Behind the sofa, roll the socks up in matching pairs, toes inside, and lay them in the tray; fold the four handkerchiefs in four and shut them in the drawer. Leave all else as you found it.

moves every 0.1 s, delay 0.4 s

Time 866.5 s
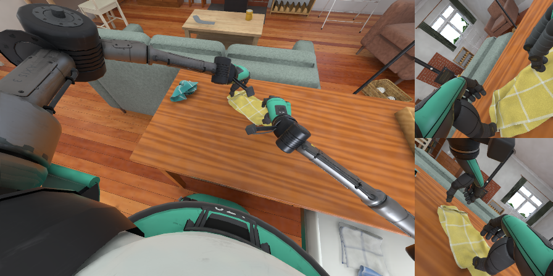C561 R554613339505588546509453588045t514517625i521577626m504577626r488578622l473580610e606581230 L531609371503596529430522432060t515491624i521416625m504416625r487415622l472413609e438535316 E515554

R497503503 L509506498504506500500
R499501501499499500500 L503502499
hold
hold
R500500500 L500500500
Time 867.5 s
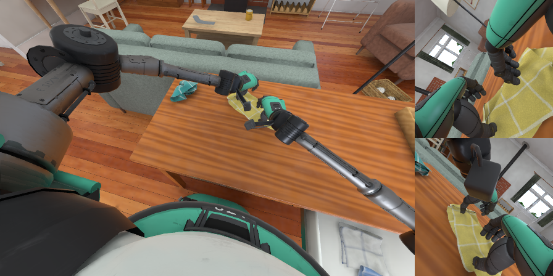C561 R551616341501592539504461592045t514517625i521577626m504577626r488578622l473580610e605580234 L540615370510591539418529452060t515491624i521416625m504416625r487415622l472413609e442542316 E515554

R499506499 L500505500
R499506499 L500504500
L500503500
R500500500t501499500 L500500500
Rt502498500
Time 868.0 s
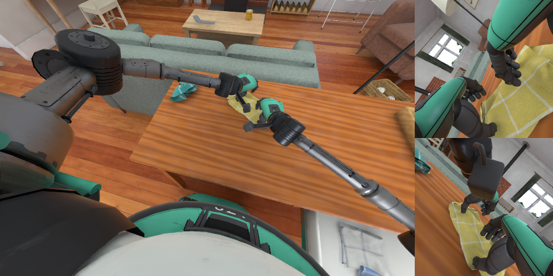C561 R550619341501592539504461592045t514517625i521577626m504577626r488578622l473580610e605581234 L540617370510592539418529452060t515491624i521416625m504416625r487415622l472413609e442543316 E515554

hold
Rt502498500
hold
R500500500
hold
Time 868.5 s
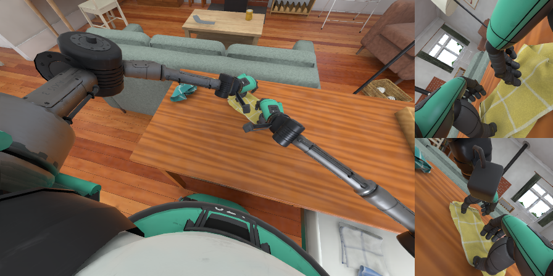C561 R550619341501592539504461592044t514518625i521577626m504577626r488578622l473580610e605581234 L540619370510591539418529452060t515491624i521416625m504416625r487415622l472413609e443544316 E515554

Rt500498500 L499500502
L497500504
R500501500 L496500505
L496500505
L497501505
L497501505
L496500505
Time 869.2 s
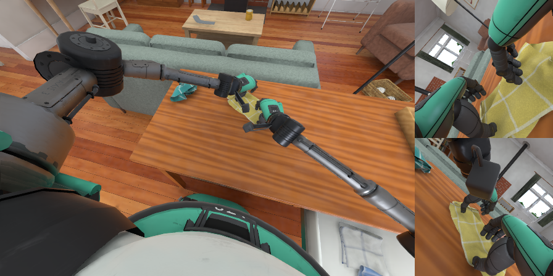C561 R550619341501592539504461592045t516517624i521577626m504577626r488578622l473580610e605581234 L540619371510591539418529452060t515491624i521416625m504416625r487415622l472413609e442544316 E515554

R500501500t499497500 L496500505
L496500505
L497500505
L496500506
L497500506
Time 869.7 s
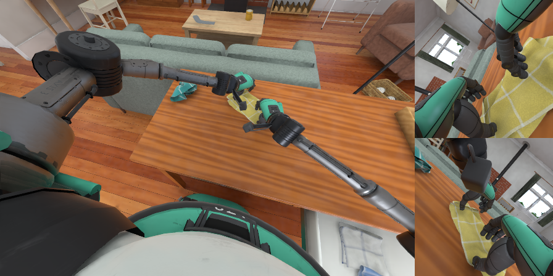C561 R550619341501592539504461592044t516517624i521577626m504577626r488578622l473580610e605581234 L537619374510591539418529452060t515491624i521416625m504416625r487415622l472413609e442544316 E515554

L496500506
L497499505
L497499505
L497500505
L496500505
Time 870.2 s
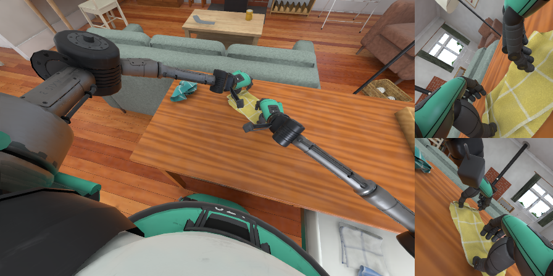C561 R550619341501592539504461592045t515517624i521577626m504577626r488578622l473580610e605581234 L536619377509591539418529452060t515491624i521416625m504416625r487415622l472413609e442544316 E515554

L496500505
hold
hold
hold
L499500503
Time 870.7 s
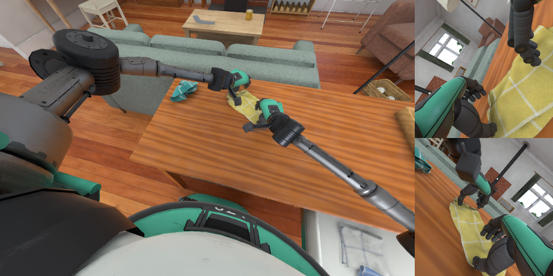C561 R550619341501592539504461592045t515517624i521577626m504577626r488578622l473580610e605581234 L534619380510591539418529451060t515491624i521416625m504416625r487415622l472413609e441543316 E515554

L498501505
L497501506
L497501505
L498500506
Rt499497501 L498501506
L497501506
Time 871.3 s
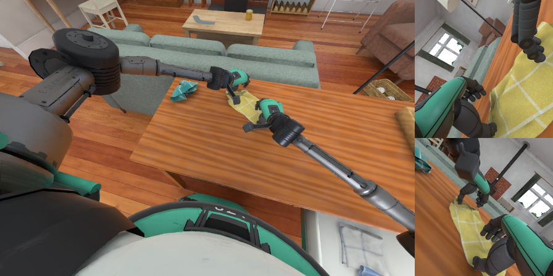C561 R550619341501592539504461592045t515517624i521577626m504577626r488578622l473580610e605581234 L533619381509591539418529452060t515491624i521416625m504416625r487415622l472413609e442543316 E515554

L497501505t500500501
Rt499496500 L497501506
L497501506t499501501
L497502506
L497502506
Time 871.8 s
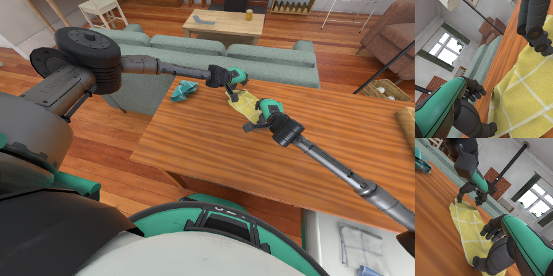C561 R550619342501592539504461592044t515517625i521577626m504577626r488578622l473580610e605581234 L531619384509591539418529452060t515490624i521416625m504416625r487415622l472413609e442543316 E515554

L497502506
L497502506
L497502507t499502499
L497502507
hold
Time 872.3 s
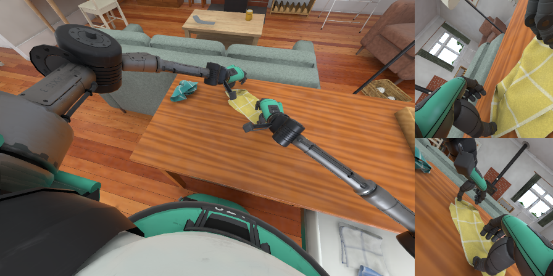C561 R550619342501592539504461592045t515517624i521577626m504577626r488578622l473580610e605581235 L530619387509592539418529451059t515490625i521416625m504416625r487415622l472413609e443542316 E515554

L499501502t499502500
Lt499502500
Rt500497500
Lt500502500
L500499499
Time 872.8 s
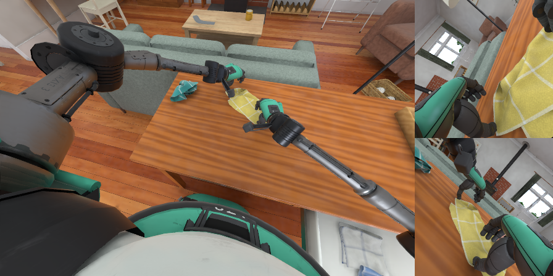C561 R550619342501592539504461592045t515517624i521577626m504577626r488578622l473580610e605581234 L529619390509592539418529451059t515490624i521416625m504416625r487415622l472413609e444541316 E515554

L501497498
L502496496t500502500
L503497495t500499500
L503500496
L502502497
L502504498
L501506499
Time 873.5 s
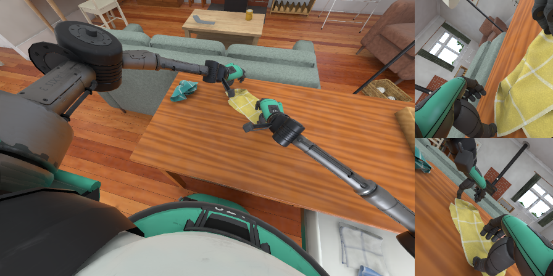C561 R550619341501592539504461592045t515516624i521577626m504577626r488578622l473580610e605581234 L529619389509591539418529452061t515492624i521416625m504416625r487415622l472413609e443541316 E515554

hold
L499504500t501499500
Lt502500500
hold
Lt503501501
